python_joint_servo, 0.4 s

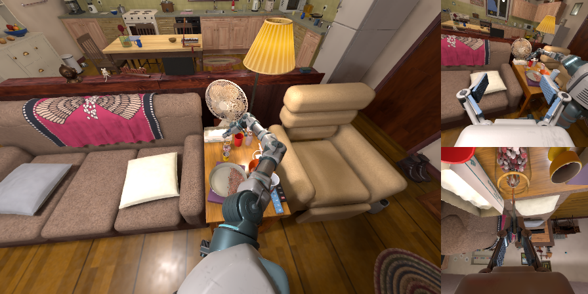R joints 126 114 -122 56 -56 68 102, 258 -792 153, 66 16 -73, -23 97 1, 8. L joints 57 43 -8 100 -53 78 -26, 476 193 531, 6 -100 -7, -98 -7 17, 96. Torso joints 295. Base. Head -72 50. Camera 61 -76 914, 20 -61 -77, -95 -31 0
right.servo_j([2.203, 1.983, -2.126, 0.983, -0.978, 1.183, 1.777])
right.gripper.move(0.008)
left.servo_j([0.992, 0.749, -0.145, 1.744, -0.927, 1.369, -0.448])
left.gripper.move(0.096)
torso.move(0.295)
base.move(0.000, 0.000, 0.000)
head.move(-1.259, 0.874)

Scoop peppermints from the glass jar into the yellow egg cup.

right.servo_j([2.271, 1.971, -2.235, 0.952, -0.978, 1.151, 1.750])
right.gripper.move(0.000)
left.servo_j([0.990, 0.748, -0.145, 1.743, -0.928, 1.369, -0.450])
torso.move(0.296)
head.move(-1.257, 0.874)
